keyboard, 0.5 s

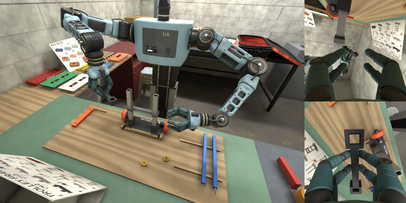R -223 363 576, 0 100 -1, 74 1 68, 10, tips 19 -14 130, 19 12 130, -19 13 131, -19 -13 131. L 98 467 512, -99 6 9, -8 21 -97, 39, tips 18 28 131, 19 -28 131, -19 -28 131, -19 28 131. Base. Camera 652, 1 58 81, 100 -3 0

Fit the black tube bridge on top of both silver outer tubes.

R> d124 r25 w20 q21 x10 L> x1
